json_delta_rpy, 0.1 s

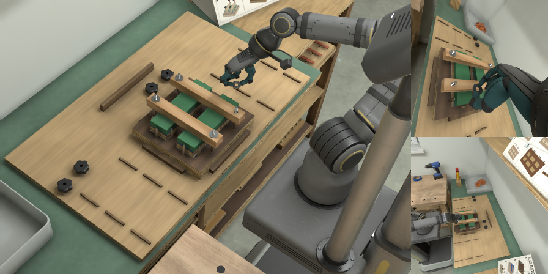R 375 -51 179, 0 -1 -100, 66 75 0, 9, tips 14 24 90, 15 55 91, 5 37 57. Base. Camera -166 926 1326, 34 -53 -78, -80 -60 6

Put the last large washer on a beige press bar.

{"arm": {"position": {"x": -5.1, "y": 5.5, "z": -6.3}, "rotation": {"roll": 0.0, "pitch": 0.1, "yaw": 1.9}, "grip": 0.08}}
